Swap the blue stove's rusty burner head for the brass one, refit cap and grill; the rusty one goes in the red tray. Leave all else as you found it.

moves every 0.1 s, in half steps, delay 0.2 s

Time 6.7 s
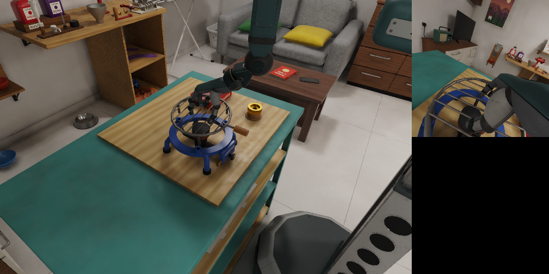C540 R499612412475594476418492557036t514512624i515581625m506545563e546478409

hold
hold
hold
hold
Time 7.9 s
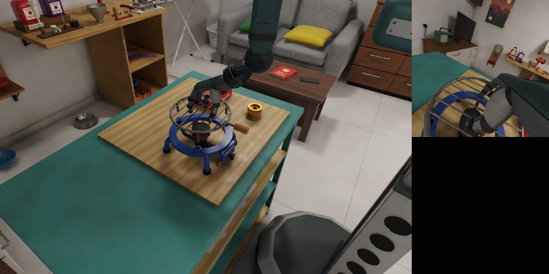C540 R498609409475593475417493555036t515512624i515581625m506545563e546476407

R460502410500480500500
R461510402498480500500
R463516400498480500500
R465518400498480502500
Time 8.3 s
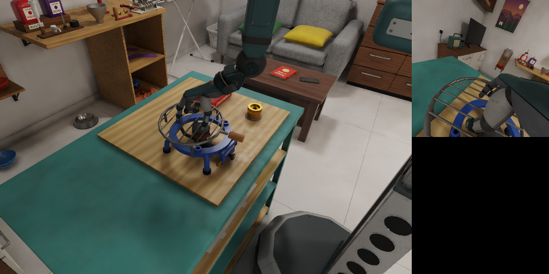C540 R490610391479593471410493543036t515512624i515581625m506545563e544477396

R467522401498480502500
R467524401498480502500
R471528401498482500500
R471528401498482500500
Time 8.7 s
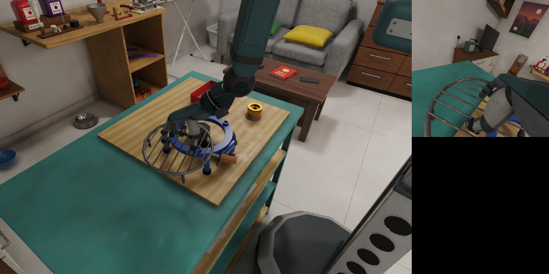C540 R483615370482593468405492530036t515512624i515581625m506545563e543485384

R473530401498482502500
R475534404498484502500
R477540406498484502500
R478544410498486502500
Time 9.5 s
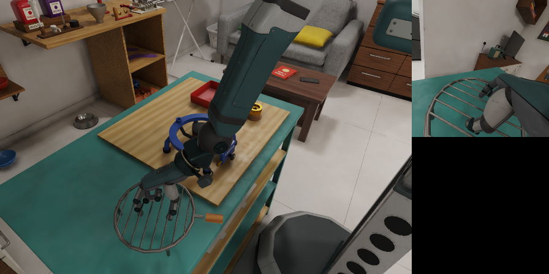C540 R473633333489593464401491510036t515512624i515581625m506545563e548510366

R500522498
R502518500500500500500
R502512500
R500506500
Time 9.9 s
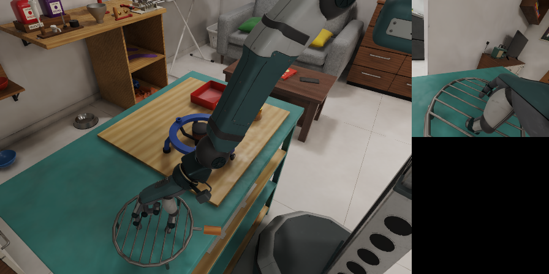C540 R473639331488593464401491509036t515512624i515581625m506545563e550518366

hold
hold
hold
R500498500
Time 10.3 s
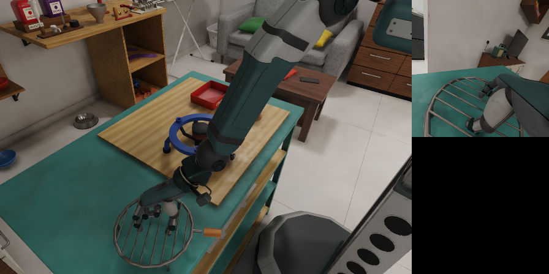C540 R473640331488593464401491509036t515512624i515581625m506545563e550519366

R500500500t502507500i501492499
Rt500502500i500497500
Rt500499500i500501500
Rt500497500i500503500
Rt500496500i500505500
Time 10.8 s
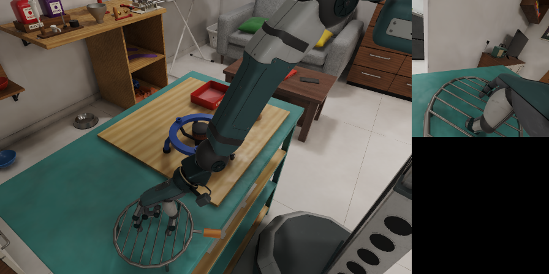C540 R472640331488593464401491509038t514511624i515582625m506545563e550520366

Rt501493500i500507500m500499505
Rt501493500i500507500m500500506
Rt501493500i500503500m500500506
Rm500500506
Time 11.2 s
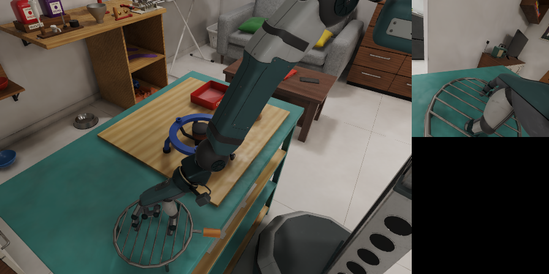C540 R472640331488593464401491509045t515506624i515589625m506544566e550520366

Rt500496500m500499505
Rm500499504
hold
hold
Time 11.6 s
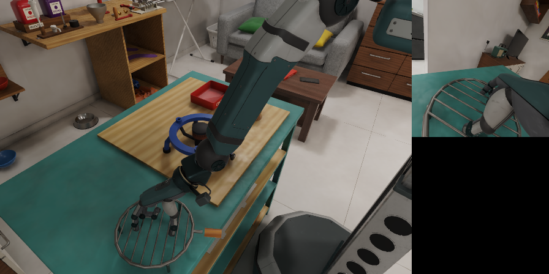C540 R473640331488593464401491509049t516503624i515589625m506544573e550519366

R500482500t500498500
R500462500i500502500
R500446502501498504500t499500500
R503440508503496506500t499502500
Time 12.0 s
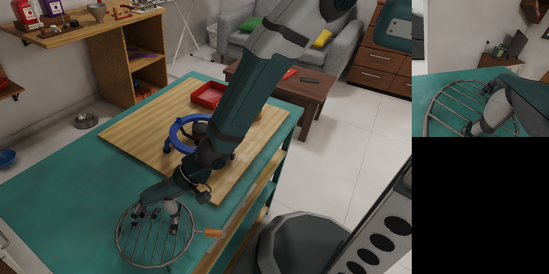C540 R473636331488593464401491509051t515501624i515590625m506543574e549515365

R510440532506494513500
R519446555513492520500t500502500
R526454576519492525500i500499500
R528458589521492523500
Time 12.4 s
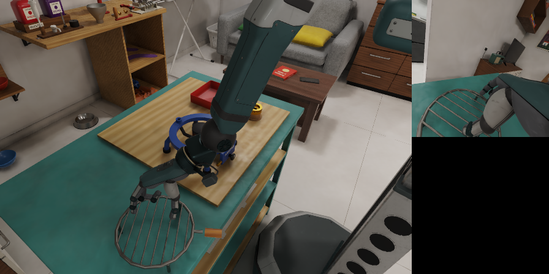C540 R474624338481593469402481504050t515502624i515591625m506543574e546501367

R529464595526494520500
R531468597526496516500
R531474599529496512500
R533476599529498506500
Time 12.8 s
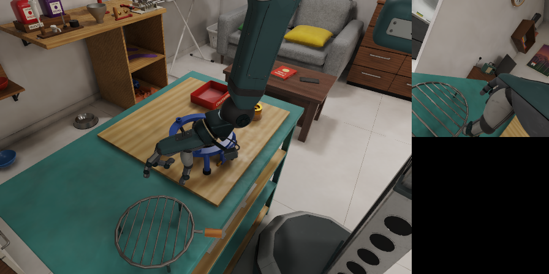C540 R480615358467593484406466495049t515503624i515590625m506543574e544491376

R533478599530498502500
R533480597531498498500
R535484598533496495500
R537488598534496491500
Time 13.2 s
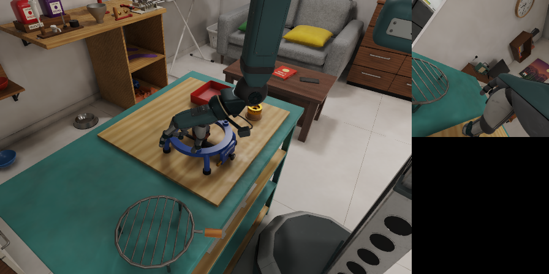C540 R488610382466594507407467484049t515503624i515590625m506543574e543483386

R537492598530496484500
R535496594529496480500
R533504581527494480500
R527512564523492479500
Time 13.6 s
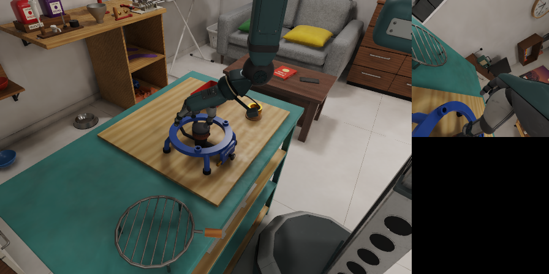C540 R495609400474593525405480475049t515503624i515590625m506543574e544476397

R518520543517492482500
R509524525510494489500
R505524511505498495500
R501520504
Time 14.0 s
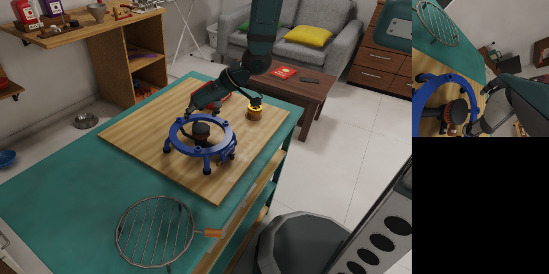C540 R500613411484592536405496468049t515503624i515590625m506543574e545476403

R500512502
R500504500500500500500
hold
hold
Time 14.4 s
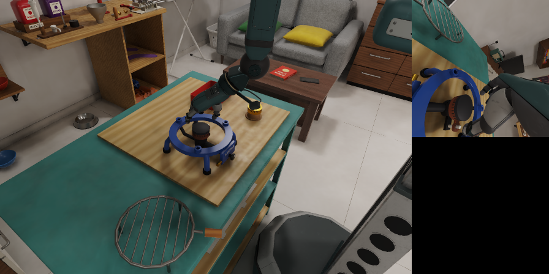C540 R500615411484592536405496468049t515503624i515590625m506543574e545479403

R500510498
R498522498
R498528500
R500528500t500506500i500494500
R500524500t500512500i500488500
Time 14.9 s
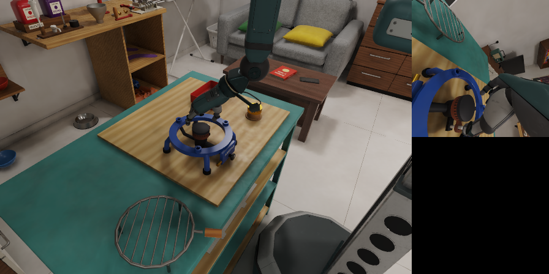C540 R500619410484592536405496468049t515503624i515590625m506543574e544483403

R500516500t500512500i500488500
Rt500511500i500490500
Rt501502500i501497500
Rt501508499i501491499m500500497
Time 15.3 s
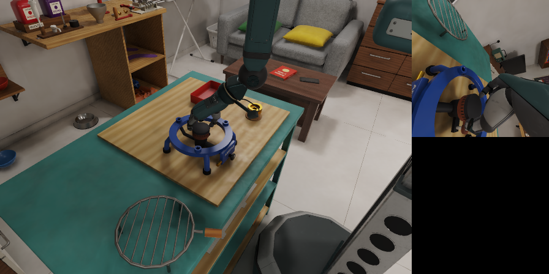C540 R500623411484592536405496468034t514512624i515580625m506543574e543486403

Rt502514498i502485498
Rm500500497
Rt501515498i501485498m500500497
R500500500t500509499i501491499m500500497
R500486500t500506500i501495500m500500497
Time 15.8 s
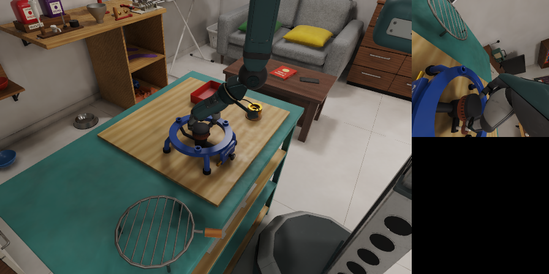C540 R500622410484592536405496468031t515514624i515577625m506543571e543486403

R503472505t501505500
R513466522500504500500t501506500i500494500
R522468542500510500500t500499500i499502500m500500506
R536480564500516500500
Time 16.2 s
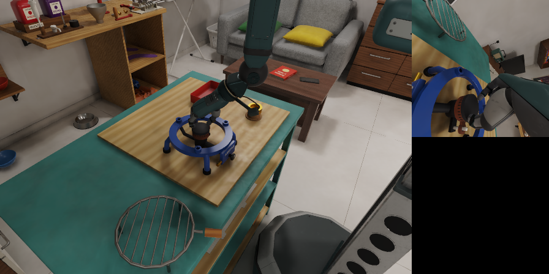C540 R500618411484592536405496468022t515520624i516572625m506543568e544481404

R527492550m500500503
R513500522500504498500m500500502
hold
hold
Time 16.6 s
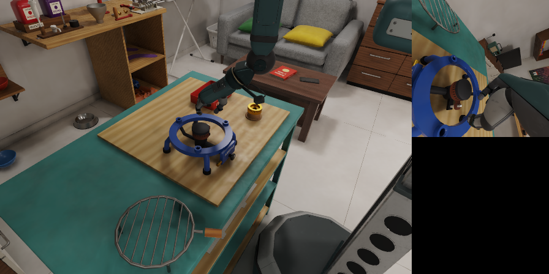C540 R506615421487592537403496476024t515519624i515574625m506543573e546478410

R499500496t500491500i500509500
R495500491500498500500t500484500i500516500
R492500487500496500500
R490500484500496500500
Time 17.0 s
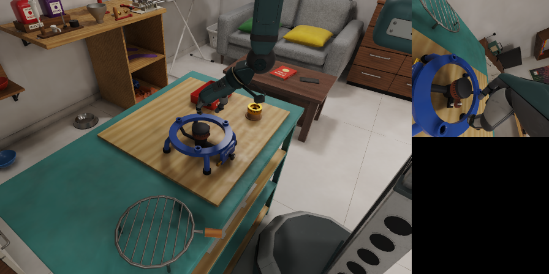C540 R506615420488592537403497476031t515515624i515579625m506543574e546478410

R490500482500496500500t500497500
R492500483500496500500
R492500485500496500500
R490500484500496500500
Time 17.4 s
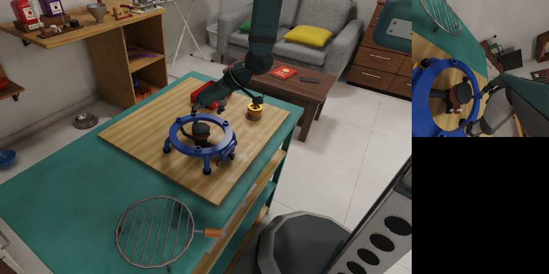C540 R504615417487592537404497473048t515503624i515590625m506543574e545478407

R488500482500496500500
R488500482500496500500
R490502482500496500500
R492504485500496500500
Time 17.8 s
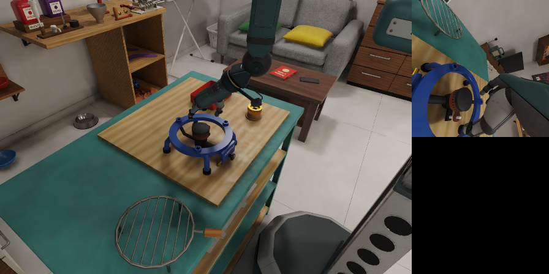C540 R501615413485592536405497470048t515503624i515590625m506543574e545478405

R494508487
R497512492500498500500
hold
R500502500
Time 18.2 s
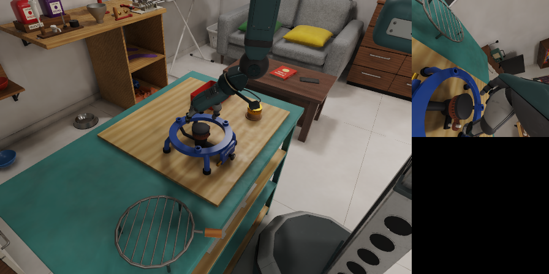C540 R500616411485592536405497468048t515503624i515590625m506543574e544480403

R500500500
hold
R500502500
R498510500
R498520500
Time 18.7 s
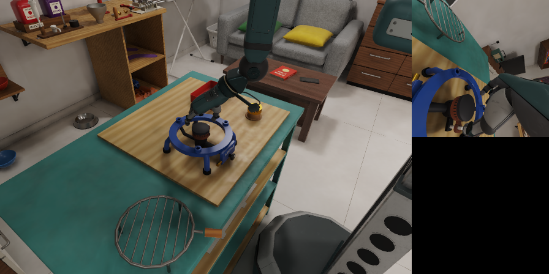C540 R500618411485592536405497468048t515503624i515590625m506543574e544481403

R498528500
R498530500500500502500t500507500i500493500
R500524500t500513500i500487500
R500514500t500513500i500487500
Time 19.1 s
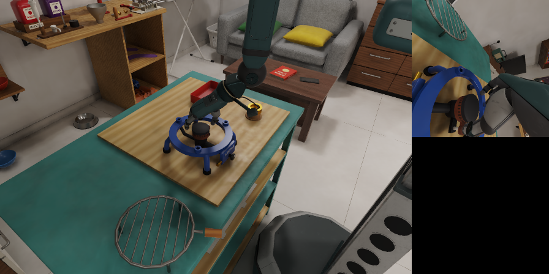C540 R499623411484592536405496468043t515507624i515586625m506543574e543486403

Rt500501500i500499500
R500502500t501504500i501497500m500500499
Rt502510499i502491499m500500497
Rt502515499i502486499
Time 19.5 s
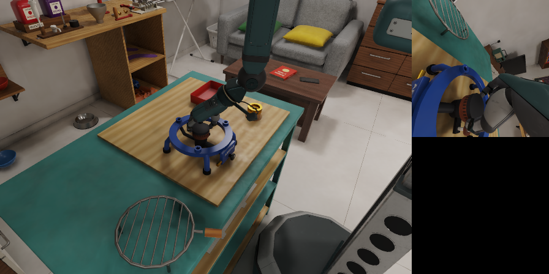C540 R499625411484592536405496468036t514511624i515581625m506543574e543488403

Rm500500497
Rt501517498i501484498m500500497
R500498500m500500497
R500484500m500500497
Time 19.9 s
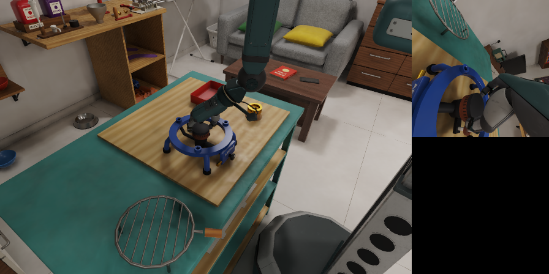C540 R499625411484592536405496468033t515513624i516579625m506543569e543488403

R501468504m500500497
R511462520500504500500
R524464542500510500500m500500497
R539478568500516500500
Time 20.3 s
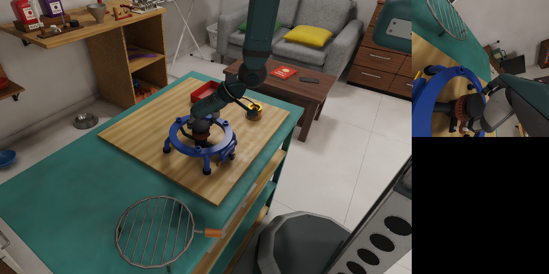C540 R500619412484592536405496469033t515513624i515579625m506543566e544483404

R549494586500522500500
R556508593500524500500t502517498m500501499
R558518593500524500500
R556532589500524500500
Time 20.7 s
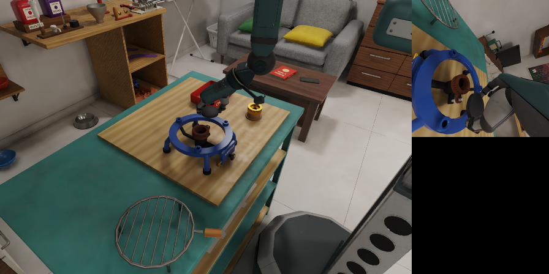C540 R510617428490592538402496483033t515513624i515579625m506543564e547480416

R557544583500522498500
R549556569502518500500
R537562554502514500500
R522554531500508500500
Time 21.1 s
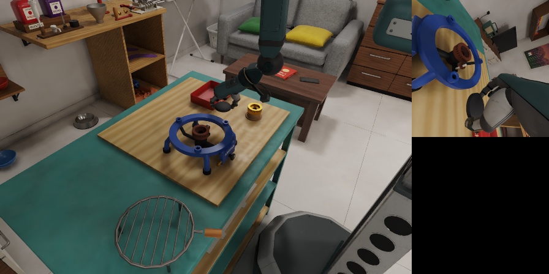C540 R522627445496592539400496499034t516513624i515579625m506544563e551489429

R510540514500504500500
R504530503
R502522500
hold
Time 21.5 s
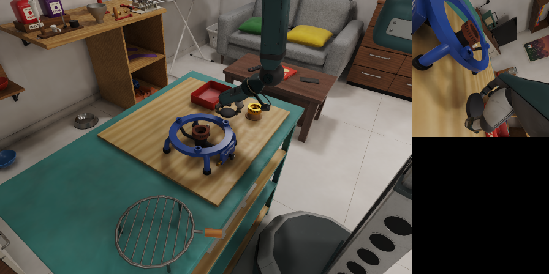C540 R525636449498592539400496503034t516513624i515579625m506544563e553499432

R500502500
hold
hold
R500508500500498498500
R500516500
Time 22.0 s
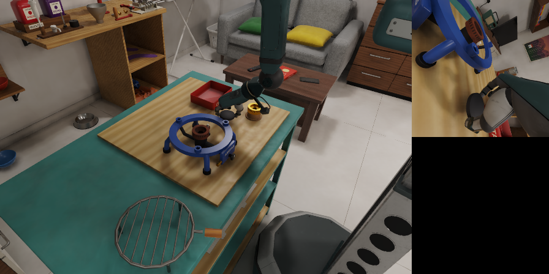C540 R525638449498592539400496503034t516513624i515579625m506544563e553501432

R500518500500498498500
R500516502500498498500t500513499i501488499m500501499
R502510500t500504500i500496500m500501500
R500504500t500499500i500501500m500499500
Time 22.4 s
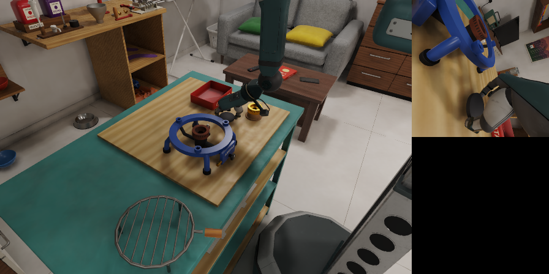C540 R524641449499592540400498502034t516513624i515579625m506544563e553504432

R500502500t500497500i500503500m500499501
Rt500495500i500505500
Rt500490500i500511500m500499505
Rt500493500i500508500m500500506
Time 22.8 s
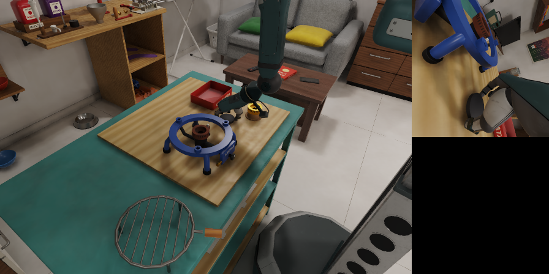C540 R525642449499592540400498502038t516510624i515582626m506544564e553505432

Rm500500506
Rm500500506
R500496500t499501500
R500480500m500500503
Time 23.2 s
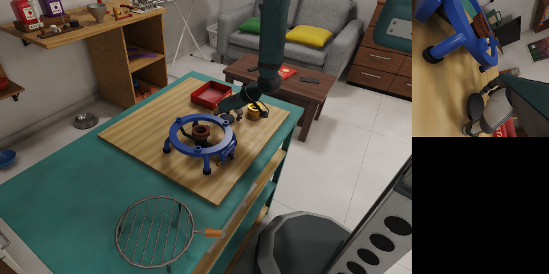C540 R525642449499592540400498502049t516502624i515590626m506543571e553505432

R498460498
R491438489500496500500
R481424475500492502500
R468424455500488502500
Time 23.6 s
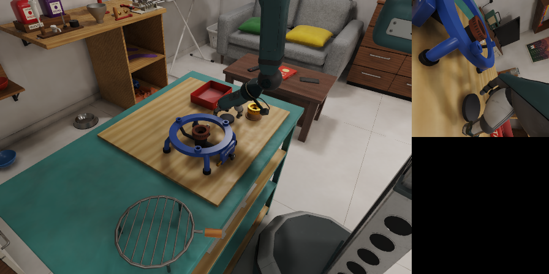C540 R524634448498592540400498500048t515503624i515590626m506543574e552497432

R456432437499484504500
R448444424499480504500
R445454416499480504500
R444464409497478504500
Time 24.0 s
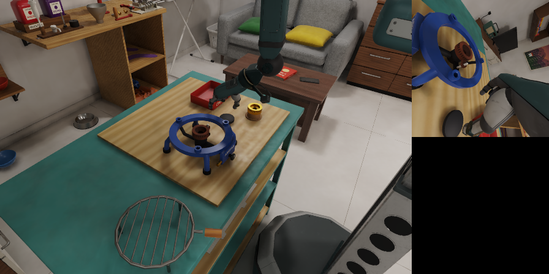C540 R516621438493592539400496491048t515503624i515590626m506543574e548483422

R446476408497480504500
R453492417497482504500
R462506428497484504500
R475518450
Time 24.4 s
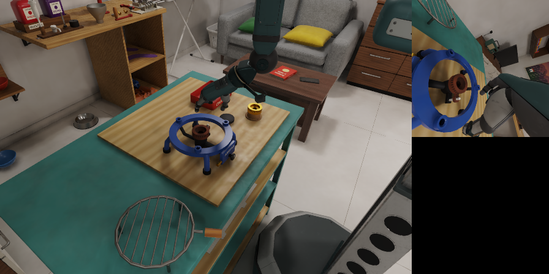C540 R505614420484592537403493476048t515503624i515591626m506543574e545479408

R488526472500494502500
R495526489
R499520496
R500510498
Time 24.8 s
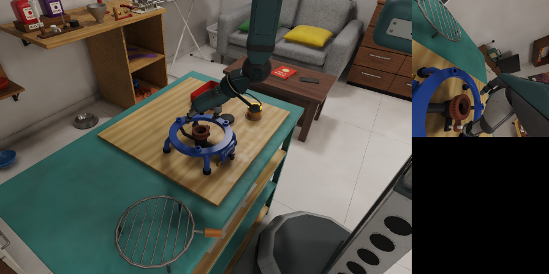C540 R500618411481592535405492470048t515503624i515591626m506543574e544484404

hold
R500500500
hold
hold
hold
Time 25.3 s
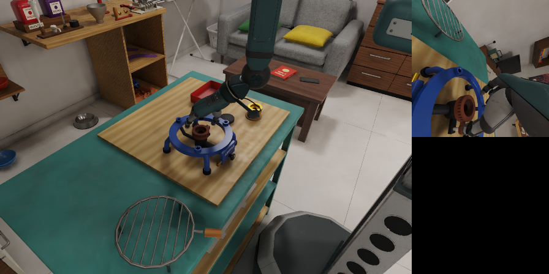C540 R500621411480592535405491470048t515503624i515591626m506543574e544485403

R500510500
R500520500
R500528500
R500530498t500505500i500495500
R500524498t500511500i500489500
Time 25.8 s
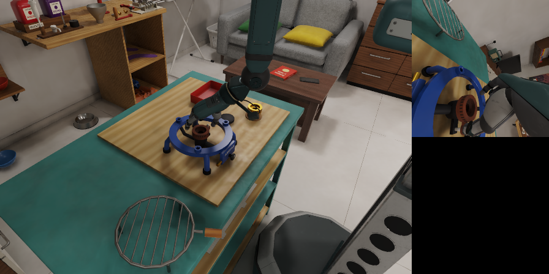C540 R500623411481592535405491470048t515503624i515591626m506543574e543489403

R500514500t500511500
R500506500t500510500i500490500
Rt501500500i500500499
Rt501505499i501495499m500500498
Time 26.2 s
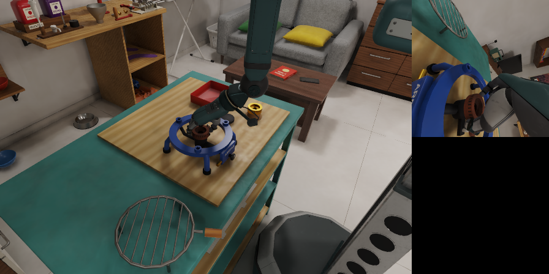C540 R500628411480592535405491470035t515512625i515580626m506543574e543493403

Rt501512499i501488499m500500497
Rt501517498i501485498m500500497
Rm500500497
R500498500t502521497i502481497m500500497
R500484500m500500497
R502466500m500500497
